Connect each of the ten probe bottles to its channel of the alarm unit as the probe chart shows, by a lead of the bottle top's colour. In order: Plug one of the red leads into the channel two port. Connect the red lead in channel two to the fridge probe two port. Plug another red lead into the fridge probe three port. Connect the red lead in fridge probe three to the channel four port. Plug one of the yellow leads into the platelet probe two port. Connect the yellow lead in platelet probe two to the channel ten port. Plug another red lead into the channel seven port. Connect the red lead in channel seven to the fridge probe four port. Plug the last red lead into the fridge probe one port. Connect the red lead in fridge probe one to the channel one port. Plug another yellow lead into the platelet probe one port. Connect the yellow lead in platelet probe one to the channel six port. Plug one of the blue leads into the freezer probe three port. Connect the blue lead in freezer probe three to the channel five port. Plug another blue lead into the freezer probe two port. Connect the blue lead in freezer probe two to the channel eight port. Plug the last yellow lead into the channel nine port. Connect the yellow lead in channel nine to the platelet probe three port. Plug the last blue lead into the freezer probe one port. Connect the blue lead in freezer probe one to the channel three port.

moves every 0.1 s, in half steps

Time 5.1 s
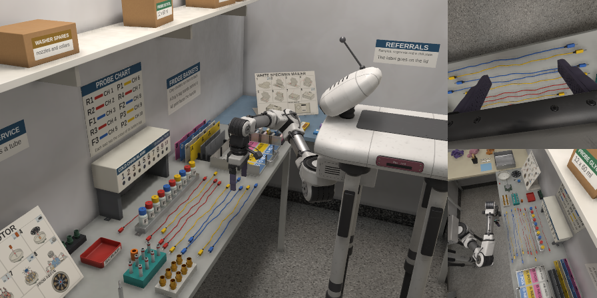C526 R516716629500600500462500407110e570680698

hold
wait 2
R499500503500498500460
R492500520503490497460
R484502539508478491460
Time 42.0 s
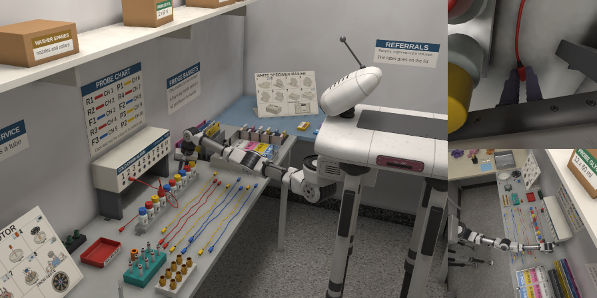C526 R447770747475596511404476487012e532724685

R501492502
R501472502
R503442501509488501500
R506414498523470500500e543510532
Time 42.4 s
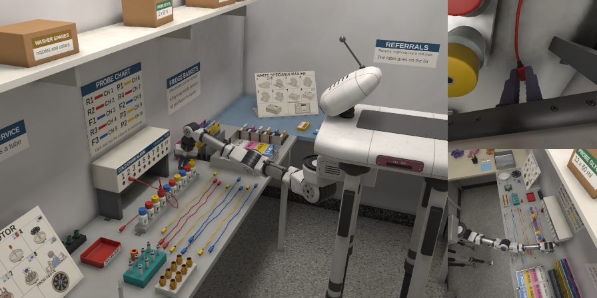C526 R448762748474595514405477480011e534723686

R510404499534456501500
R511404501543444502500
R511406502545438502500
R511408502547438501500
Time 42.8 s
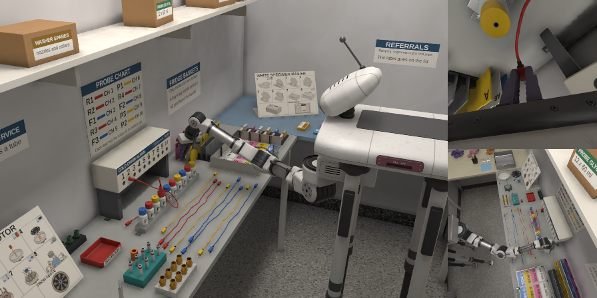C526 R450741748463588530423489437011e545726694

R513412502546438499500
R513422502547438495500
R511430502547440490500e546482522
R510436503548442486500
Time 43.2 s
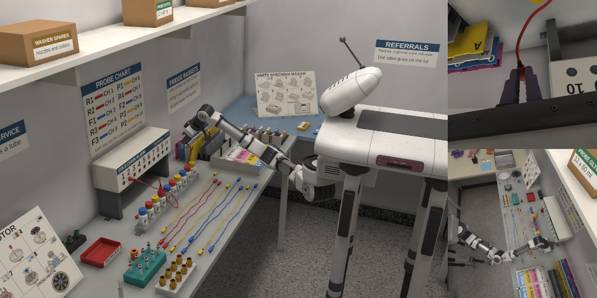C526 R452725748451578540459520411011e555724699

R511440502549442483500
R511442502549442483500
R510442503549442483500
R510442503549442483500
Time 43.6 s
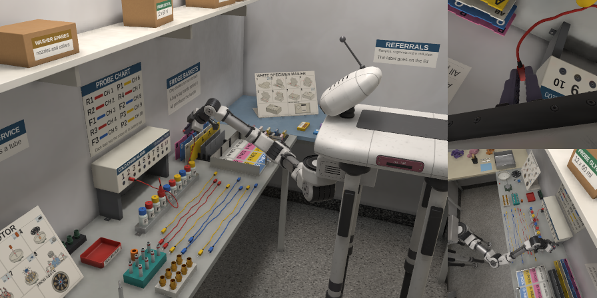C526 R455712749443569544503555417011e562719703

R510442503549440483500
R510440503549440483500e534470512
R510436503551444483500
R511426502554448484500
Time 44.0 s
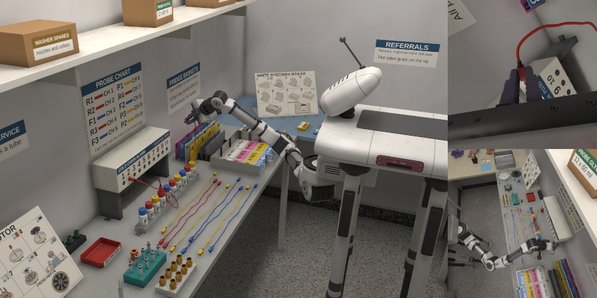C526 R457698749433561541541577452011e569713705

R511418502558450484500
R510414503560450484500
R508412504558452484500
R505414502558452484500
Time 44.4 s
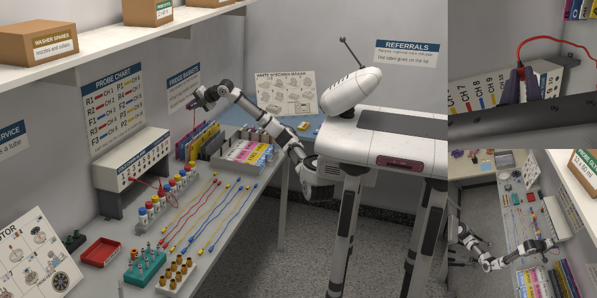C526 R459680750424552539559581505011e572705705

R504418501554456484500e502452493
R502426499548460486500e501452491
R500438500539470491500
R500452500526480495500
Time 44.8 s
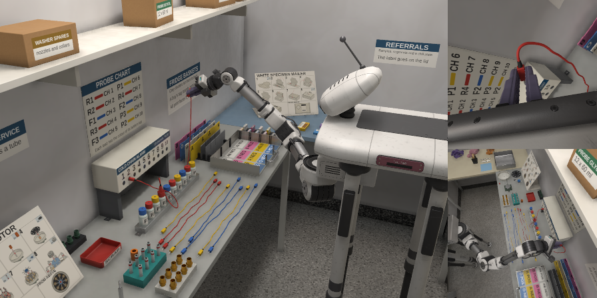C526 R459665750419547535559567546011e572695703

R500464500514488497500
R500470500
R500472500502498499500
R500472500
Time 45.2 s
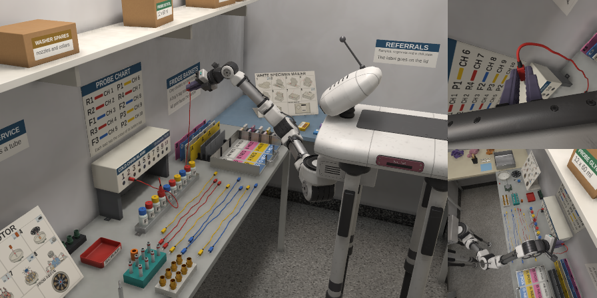C526 R459659750418547533557564551011e570691702

R500472500503498501500
R499472498
R500474500
R500472500502498499500
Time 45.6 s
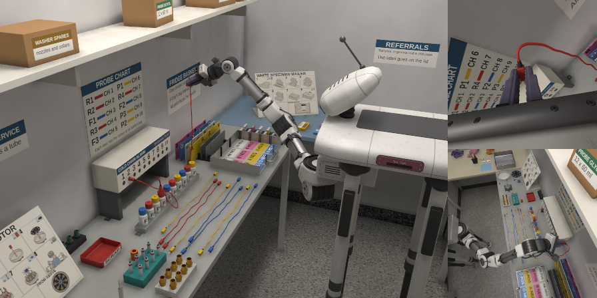C526 R459652750418546533557564552011e568687700

R500472500
R500474500503498501500
R502474499
R506474498502498499500
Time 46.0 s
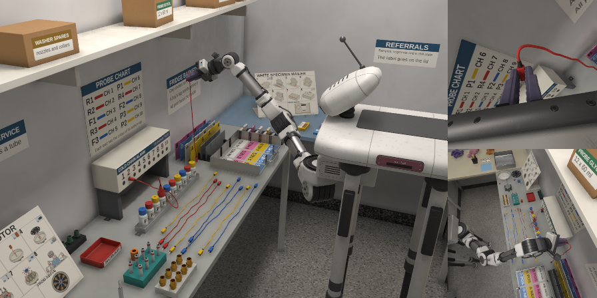C526 R459646750417545532556563554011e565683698

R513476495502498499500
R523482492503498501500
R539490489503498501500e541504514
R556492483504496501500
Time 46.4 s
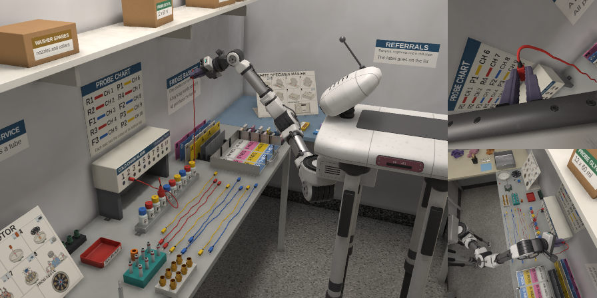C526 R464643748416545532555563556011e569681698

R567494479504496501500
R571496478504494501500
R571500478504494501500
R571500478504494499500
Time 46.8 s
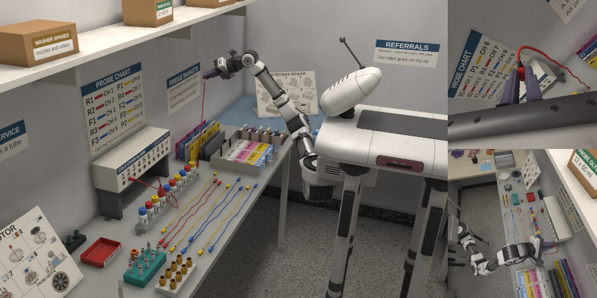C526 R481643743415543530552561560011e583687703

R571500478504494499500e560518509
R568500477504494501500e560518507
R569502479504496501500e557522506
R569504479504496501500e554524505
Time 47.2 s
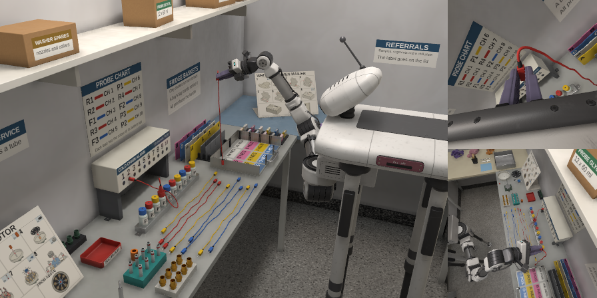C526 R494643739414542529550559564011e596691705

R563508481502496499500
R554510484502496499500
R538514487
R521516493
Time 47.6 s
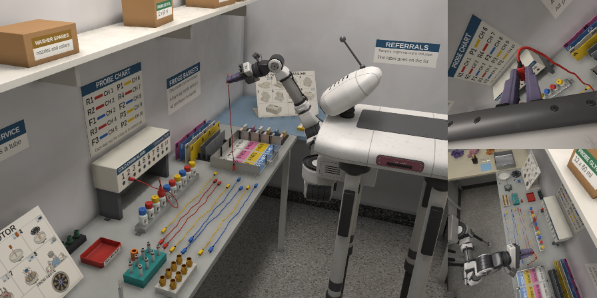C526 R506645735413541528548558566011e604697705

R509512497
R504506499
hold
hold
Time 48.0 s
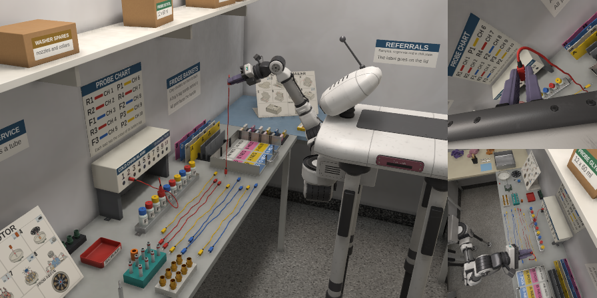C526 R507646735413541528548558566011e606698705

hold
hold
hold
hold
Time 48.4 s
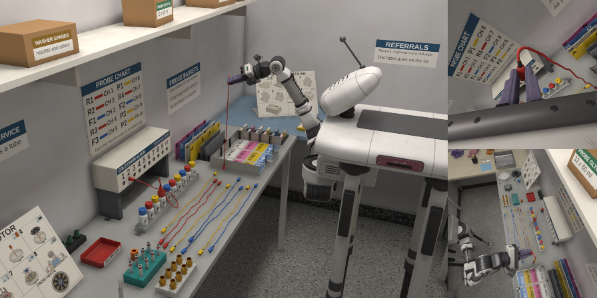C526 R507646735413541528548558566011e606698705

hold
hold
hold
hold
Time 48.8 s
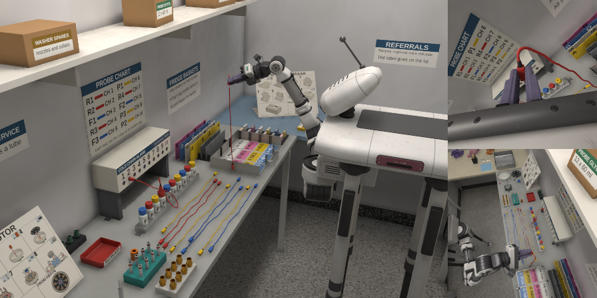C526 R507646735413541528548558566011e606698705

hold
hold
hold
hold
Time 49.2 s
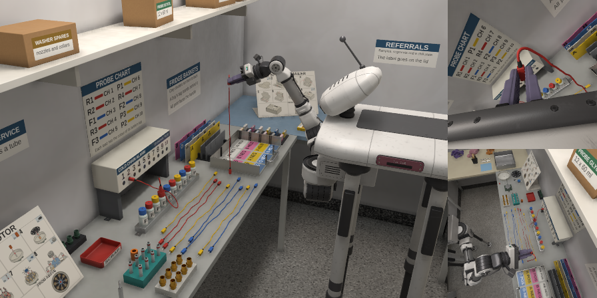C526 R507646735413541528548558566011e606698705

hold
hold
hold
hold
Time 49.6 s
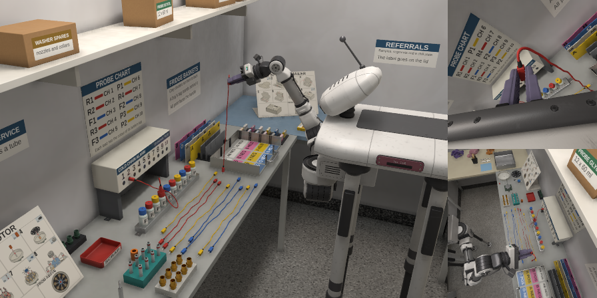C526 R507646735413541528548558566011e606698705

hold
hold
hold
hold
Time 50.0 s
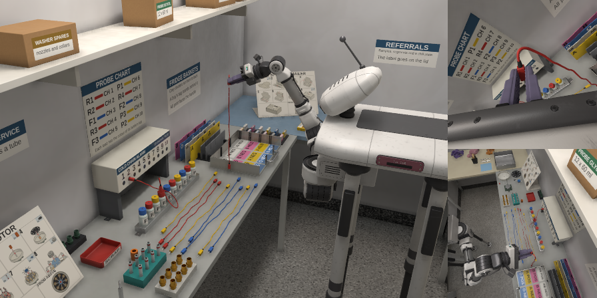C526 R507646735413541528548558566011e606698705

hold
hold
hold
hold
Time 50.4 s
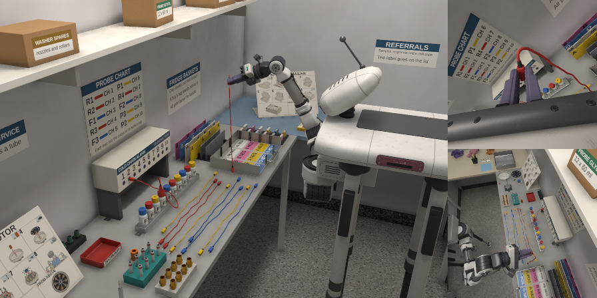C526 R507646735413541528548558566011e606698705

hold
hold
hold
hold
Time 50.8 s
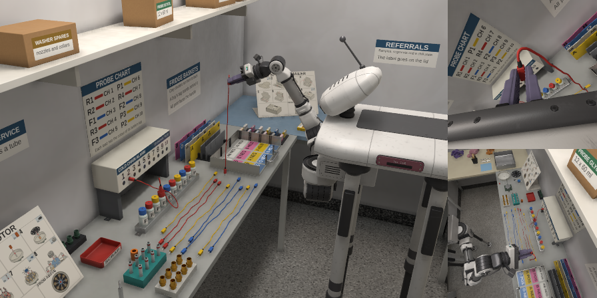C526 R507646735413541528548558566011e606698705

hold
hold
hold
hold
